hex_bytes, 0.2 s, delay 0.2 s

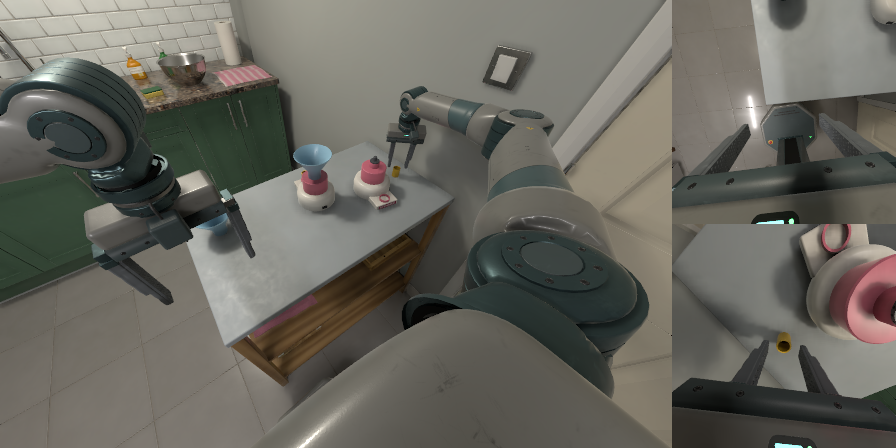R 250 557 806, 2 99 14, -99 0 14, 56. L -211 349 199, 0 100 0, 79 0 62, 128. Base. Camera 618, 0 76 66, 100 0 0

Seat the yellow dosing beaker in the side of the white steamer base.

80680183380080080090A800800800800800800000800800800
